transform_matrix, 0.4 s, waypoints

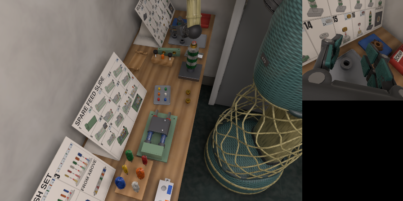R 450 -595 82, 28 -83 -49, -95 -32 -1, 53. Base. Camera 694 618 1021, -2 -58 -82, -99 11 -5
matrix: 0.151 -0.947 0.283 0.450 -0.461 -0.321 -0.827 -0.595 0.874 -0.006 -0.485 0.082; gripper: 0.053
base: 0.000 0.000 0.000

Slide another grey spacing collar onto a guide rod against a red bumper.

matrix: 0.159 -0.947 0.278 0.453 -0.464 -0.320 -0.826 -0.595 0.871 0.002 -0.491 0.041; gripper: 0.038
base: 0.000 0.000 0.001
